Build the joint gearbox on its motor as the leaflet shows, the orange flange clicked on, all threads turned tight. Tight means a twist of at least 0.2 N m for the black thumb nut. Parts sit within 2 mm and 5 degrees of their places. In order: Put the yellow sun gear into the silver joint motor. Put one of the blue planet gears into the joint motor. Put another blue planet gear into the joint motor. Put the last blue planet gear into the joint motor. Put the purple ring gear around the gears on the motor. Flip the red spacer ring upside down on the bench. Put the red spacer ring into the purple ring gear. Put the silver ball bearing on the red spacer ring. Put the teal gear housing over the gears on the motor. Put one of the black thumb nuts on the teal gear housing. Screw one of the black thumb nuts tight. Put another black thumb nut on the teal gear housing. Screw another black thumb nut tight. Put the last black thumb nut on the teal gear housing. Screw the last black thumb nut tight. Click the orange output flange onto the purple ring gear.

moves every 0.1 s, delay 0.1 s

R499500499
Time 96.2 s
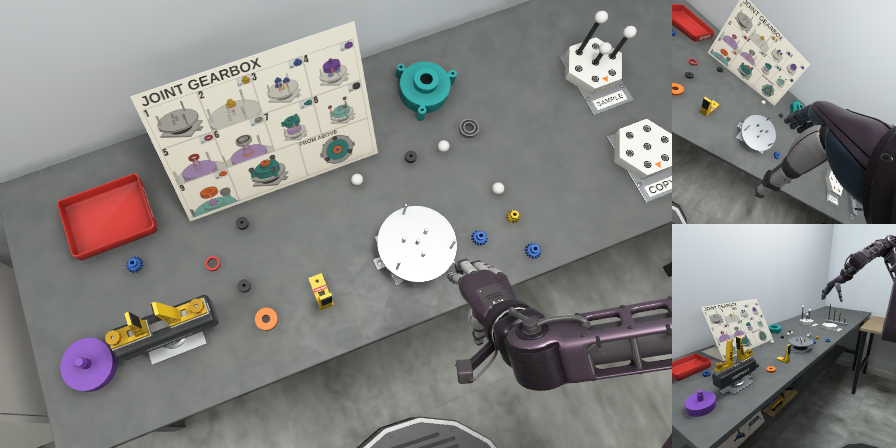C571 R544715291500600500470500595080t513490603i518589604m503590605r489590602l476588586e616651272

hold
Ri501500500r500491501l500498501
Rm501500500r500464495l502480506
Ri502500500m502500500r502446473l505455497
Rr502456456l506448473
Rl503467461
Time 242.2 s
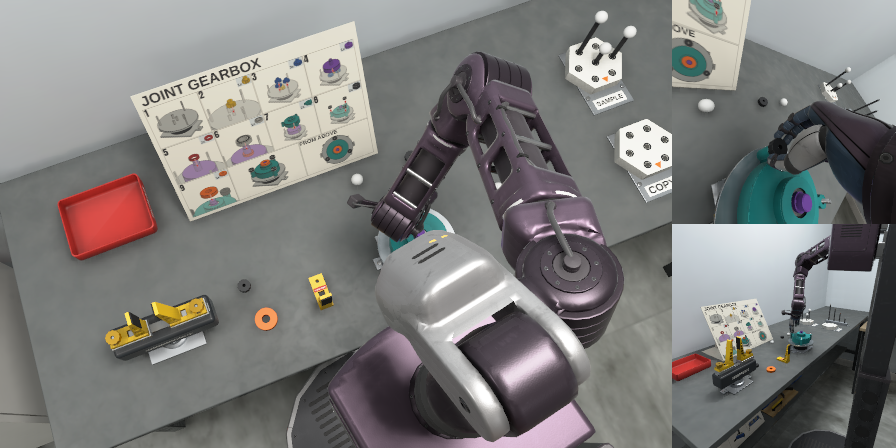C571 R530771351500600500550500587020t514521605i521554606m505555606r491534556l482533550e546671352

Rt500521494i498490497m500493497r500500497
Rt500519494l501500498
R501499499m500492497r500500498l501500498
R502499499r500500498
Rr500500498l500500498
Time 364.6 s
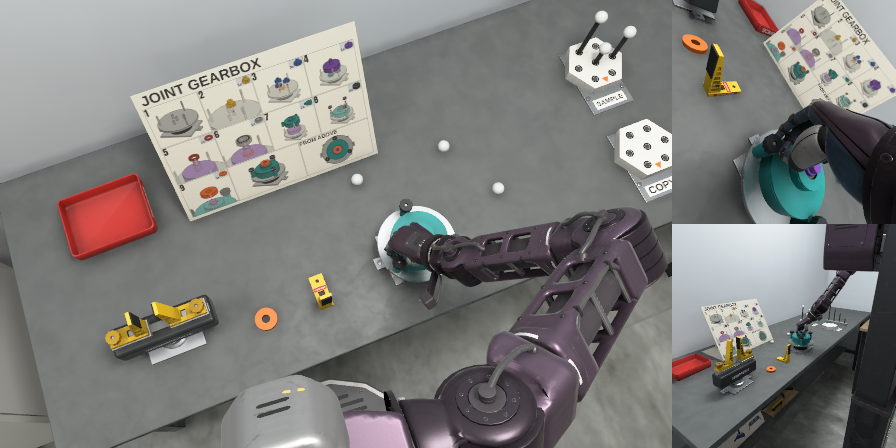C571 R527772325500600500424500565000t506536601i520554606m505542602r492536547l482535542e581673299

Rt507487503i501504499m500516502r500499506l501497504
Rt507482503i501508499m501517502r500498507l501498506
Rt508481503i501508499m501514502
Rt509485502r500500503
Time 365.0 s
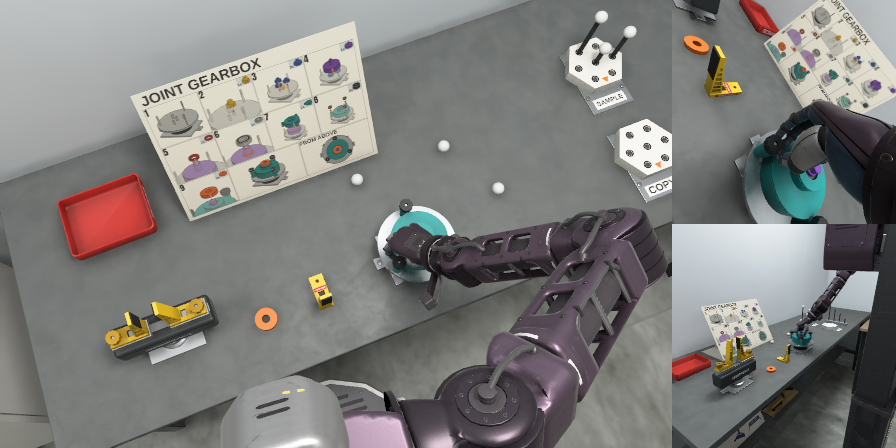C571 R527772323500600500424500565018t507526603i520558605m504555604r492534552l482532546e581673299

R498500499t503495500i500502500
Rt500501500i500499500l500500501
R499495500
R499486499
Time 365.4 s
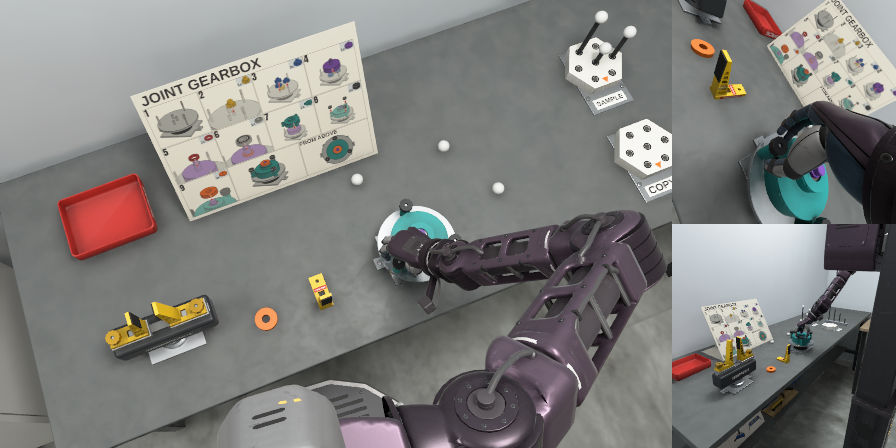C571 R526772322500600500423500564035t514514604i520563605m505561605r492534555l482533549e581673299

R495477498t499489500i500512500m500513500
R487473495501499500500
R475476491i500510500e498489507
R462484487e488500511
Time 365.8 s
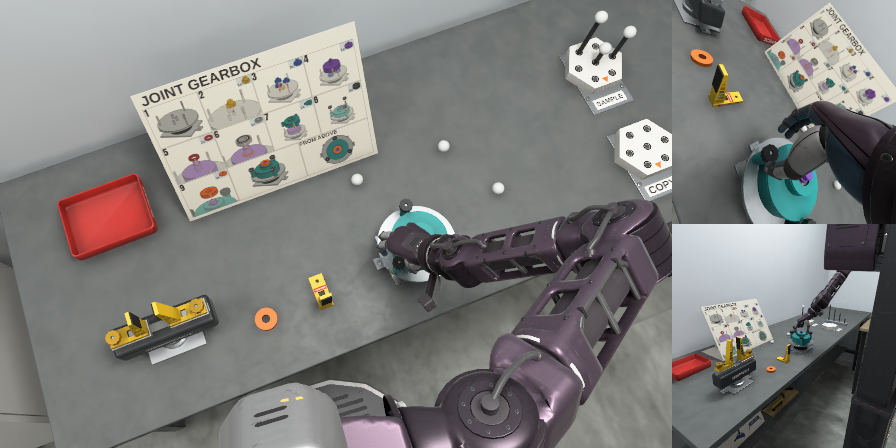C571 R524764322500600500423500563049t513509605i520570605m505571605r492534555l482533550e582667300

R452491484
R448496482499499500500
R448499481
R448500481500499500500e461517517
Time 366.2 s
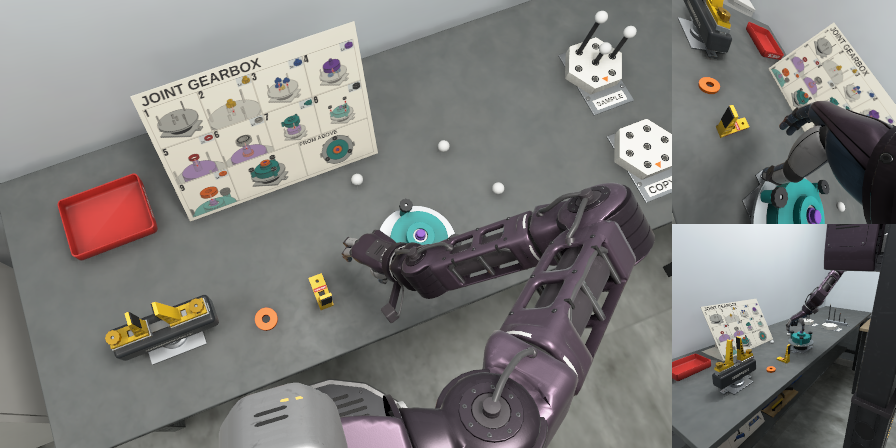C571 R507760316500600500422500563056t512505604i520574605m505574605r492534555l482533550e574670306

R448501481e458518515
R448503481e455520511
R449507482e455521506
R450511482500499500500e453522502
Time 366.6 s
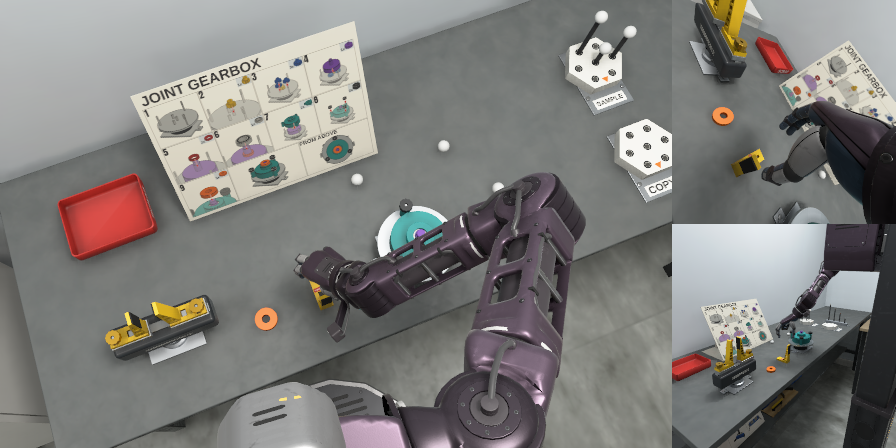C571 R487761308500600500422500562056t512505604i520574605m505574605r492534555l482533550e557677312

R453518483e455524497
R458525485e459526491
R468531488e467526487
R480533492e476523485
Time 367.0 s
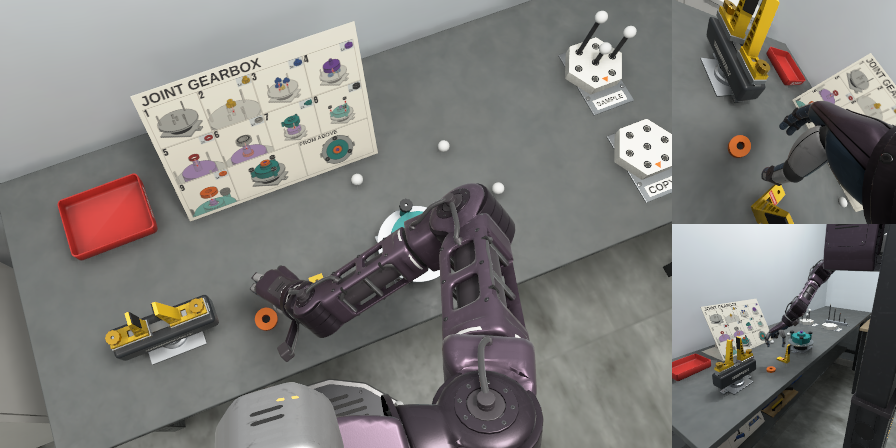C571 R468768302500600500421500561056t512505604i520574605m505574605r492534555l482533550e539687311

R490532496500499500500
R496527498
R498518499
R500509499
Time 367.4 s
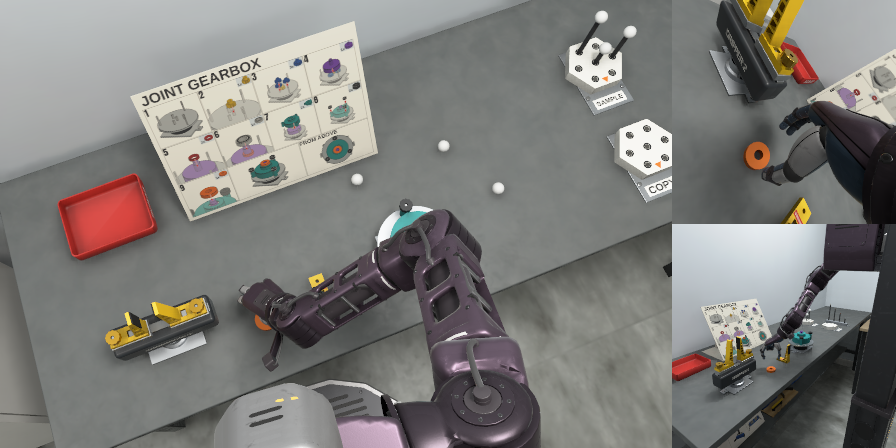C571 R463780300500600499421501561056t512505604i520574605m505574605r492534555l482533550e531695305

hold
hold
R499500499
R499501499
R499508499
